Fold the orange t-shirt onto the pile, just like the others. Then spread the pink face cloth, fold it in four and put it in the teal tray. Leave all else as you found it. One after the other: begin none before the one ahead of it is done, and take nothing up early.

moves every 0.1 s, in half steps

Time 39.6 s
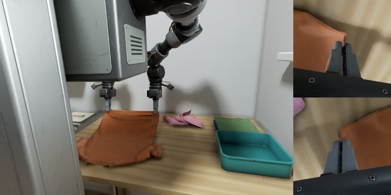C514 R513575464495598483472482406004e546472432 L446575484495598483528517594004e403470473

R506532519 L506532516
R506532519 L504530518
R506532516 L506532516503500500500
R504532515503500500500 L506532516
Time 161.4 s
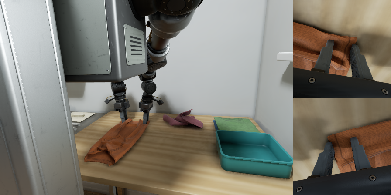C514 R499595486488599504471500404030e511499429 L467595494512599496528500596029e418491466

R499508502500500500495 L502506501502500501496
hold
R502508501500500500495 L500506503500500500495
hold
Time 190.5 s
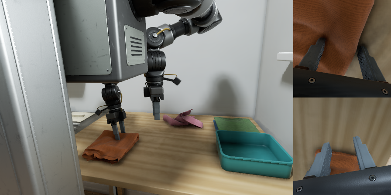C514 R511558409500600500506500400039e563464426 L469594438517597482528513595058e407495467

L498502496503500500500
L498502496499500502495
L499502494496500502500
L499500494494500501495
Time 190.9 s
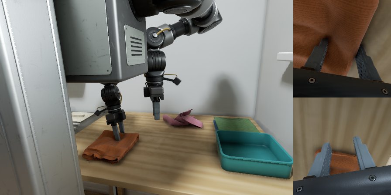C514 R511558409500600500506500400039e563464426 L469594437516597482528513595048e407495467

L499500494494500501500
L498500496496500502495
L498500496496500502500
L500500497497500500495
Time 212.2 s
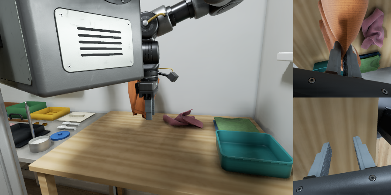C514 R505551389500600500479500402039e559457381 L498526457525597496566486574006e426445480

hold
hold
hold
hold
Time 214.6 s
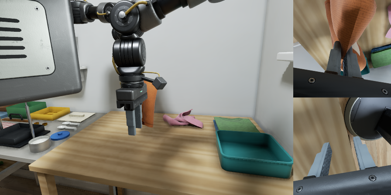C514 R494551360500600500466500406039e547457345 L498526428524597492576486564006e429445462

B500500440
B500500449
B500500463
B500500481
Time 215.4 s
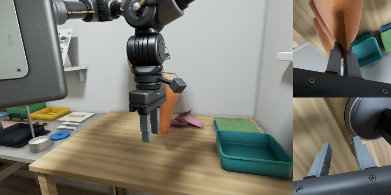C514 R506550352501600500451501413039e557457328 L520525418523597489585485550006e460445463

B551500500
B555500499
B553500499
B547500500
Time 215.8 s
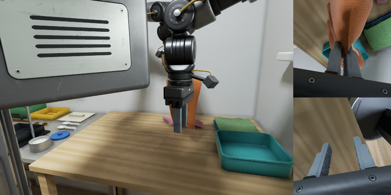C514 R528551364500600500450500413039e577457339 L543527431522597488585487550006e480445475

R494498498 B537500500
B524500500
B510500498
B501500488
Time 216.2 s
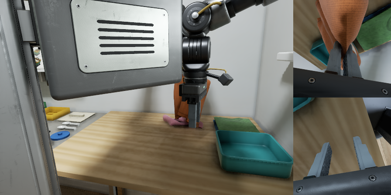C514 R538551370499600500450499413039e586457345 L553527437522597488586487550006e490445480

B499500471
L497496493 B500500454
L508500496 B500500446
R510502497 B500500448
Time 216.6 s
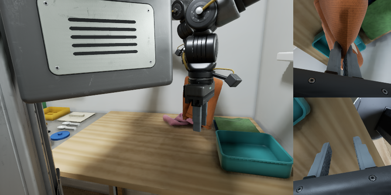C514 R541551360500600500440500420039e587457330 L564526425521597486591486539006e508445476

B500500457
R494498501 B500500474
hold
L494500505
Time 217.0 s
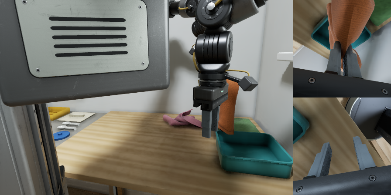C514 R543551353500600500433500425039e586457319 L572526415519597485594486531006e521445472

L498502506
hold
hold
hold
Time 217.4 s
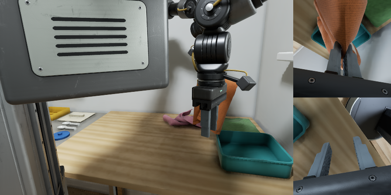C514 R543551354500600500434500425039e586457320 L572526416519597484594487531006e520445472

hold
hold
hold
hold
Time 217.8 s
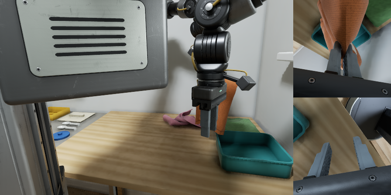C514 R543551354500600500434500425039e586457320 L571526416519597484594486531006e520445472

hold
hold
hold
hold
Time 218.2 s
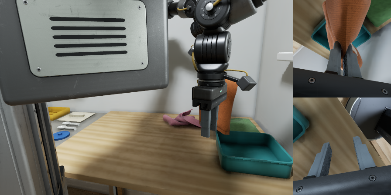C514 R543551354500600500434500425039e586457320 L571526416519597484594486531006e520445472

hold
hold
hold
hold
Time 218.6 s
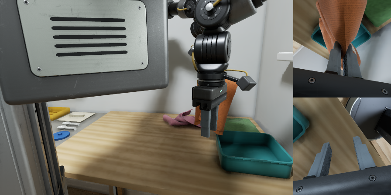C514 R543551354500600500434500425039e586457320 L571526416519597484594486531006e520445472

hold
hold
hold
hold
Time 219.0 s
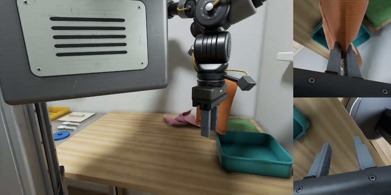C514 R543551354500600500434500425039e586457320 L571526416519597484594486531006e520445472

hold
hold
hold
hold
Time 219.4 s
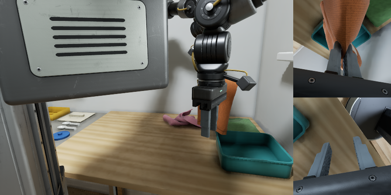C514 R543551354500600500434500425039e586457320 L571526416519597484594486531006e520445472

hold
hold
hold
hold
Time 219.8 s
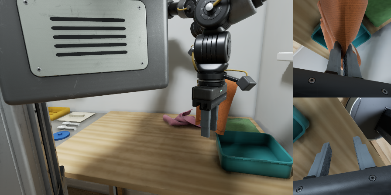C514 R543551354500600500434500425039e586457320 L571526416519597484594486531006e520445472

hold
hold
hold
hold
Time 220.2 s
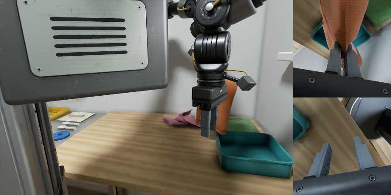C514 R543551354500600500434500425039e586457320 L571526416519597484594486531006e520445472

hold
hold
hold
hold
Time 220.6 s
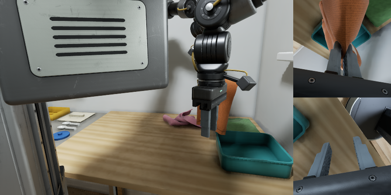C514 R543551354500600500434500425039e586457320 L571526416519597484594486531006e520445472

hold
hold
hold
hold
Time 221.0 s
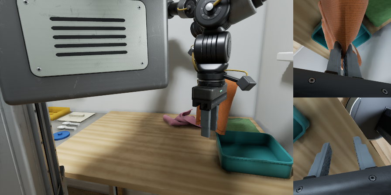C514 R543551354500600500434500425039e586457320 L571526416519597484594486531006e520445472

hold
hold
hold
hold
L505500503500498500500
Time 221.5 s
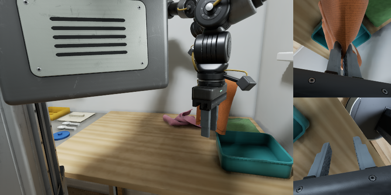C514 R543551354500600500434500425039e586457320 L571526416519597484594486532006e520445472

L510500510501494498500
L512498514501492498500
L514498515501492498500
L515498513502492497500
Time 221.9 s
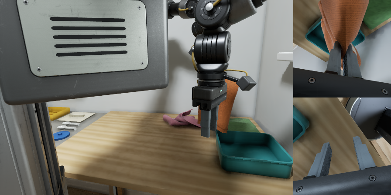C514 R543551354500600500434500425039e586457320 L574526419521597486592485537006e520445472

L515500513502490497500
L516500516501490498500
L516500516501490498500
L517498517502490497500
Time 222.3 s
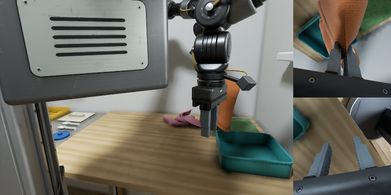C514 R543551354500600500434500425039e586457320 L578526423524597489588483544006e520445472

L519498518502490497500
L519498518502488497500
L518498520502488497500
L519500521502488497500
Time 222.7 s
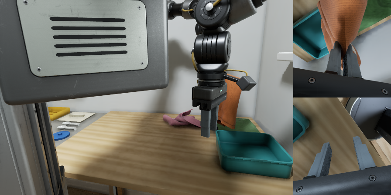C514 R543551354500600500434500425039e586457320 L582526427527596493584481551006e520446472

L521500522502488497500
L522498521502486497500
L523498523502486497500
L521498522502486497500
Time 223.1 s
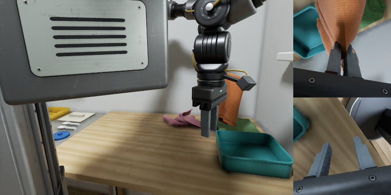C514 R543551354500600500434500425039e586457320 L587526432529596497578478559006e521446471

L523498523502486497500
L523500523502486497500e509496491
L523500523502486497500
L524498525502486497500
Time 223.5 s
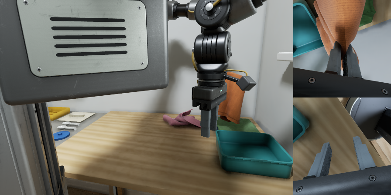C514 R543551354500600500434500425039e586457320 L592526437531595502570476567006e522446470

L524498525502486497500
L523498526502486497500
L523500526502486497500
L521500525502486497500
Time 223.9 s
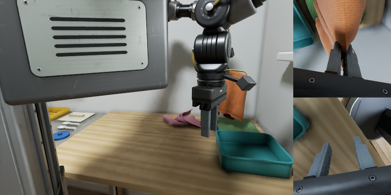C514 R543551354500600500434500425039e586457320 L598526443533594506563473573006e524447469

L521500525505486496500
L524500525505486496500
L524500525505486496500
L521502525505486496500
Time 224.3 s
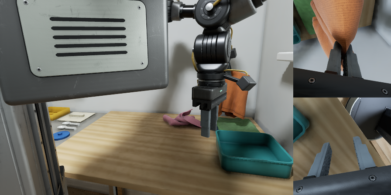C514 R543551354500600500434500425039e586457320 L603526449534593513554469579006e527447467

L521502525505488496500
L521502525504488498500
L521504525506488499500
L521504522507488497500
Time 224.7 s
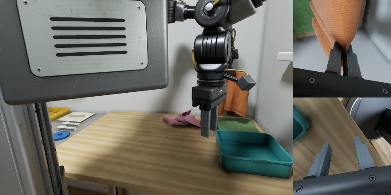C514 R543551354500600500434500425039e586457320 L608527455533592519546466582006e530449464

L521504522505488496500
L518506523505488496500e513500485
L518506523504490498500
L518504520504490498500
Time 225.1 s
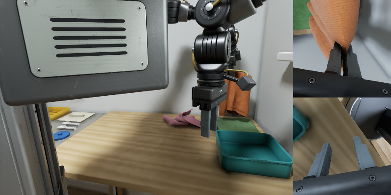C514 R543551354500600500434500425039e586457320 L612529460533591525539463584006e533449460

L516504519504490498500
L516504519504490498500
L516504519504490498500
L514504518504490498500
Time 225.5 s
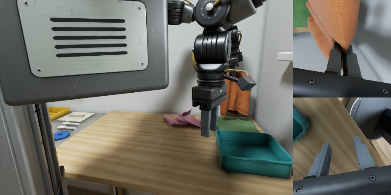C514 R543551354500600500434500425039e586457320 L616530464532590530532460586006e536451457

L514504518502492497500
L514504515502492497500
L511504513504494498500
L506502509503496500500
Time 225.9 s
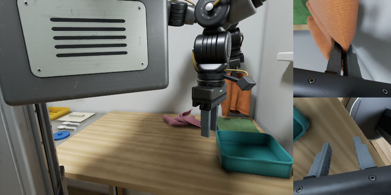C514 R543551354500600500434500425039e586457320 L618531467532589533527458587006e538453454

hold
hold
hold
hold
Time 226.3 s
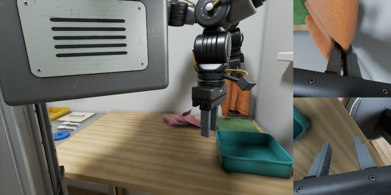C514 R543551354500600500434500425039e586457320 L618531467532589533527458587006e539453453

hold
hold
hold
hold
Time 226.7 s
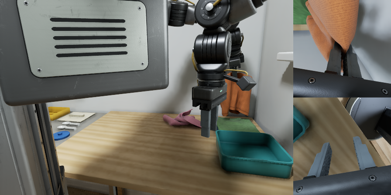C514 R543551354500600500434500425039e586457320 L618531467532589533527458587006e539453453

hold
hold
hold
hold
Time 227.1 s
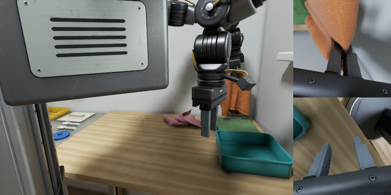C514 R543551354500600500434500425039e586457320 L618531467532589533527458587006e539453453

hold
hold
hold
hold
hold
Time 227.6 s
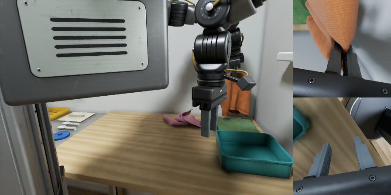C514 R543551354500600500434500425039e586457320 L618531467532589533527458587006e539453453

hold
hold
hold
hold
L503498507503500500500
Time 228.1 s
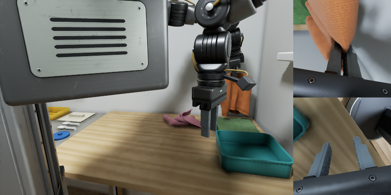C514 R543551354500600500434500425039e586457320 L619531467532589534527458587006e539453453

L506500516504500498500
L506500519505500496500
L505500521507500497500
L504502518507500497500
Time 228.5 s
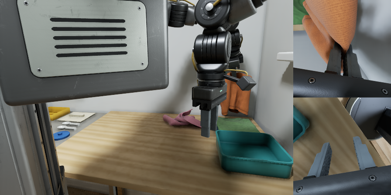C514 R543551354500600500434500425039e586457320 L620531472533587537526454585006e539454453

L506504516507498497500
L504504515507498497500
L504506512507500497500
L504508512508500499500
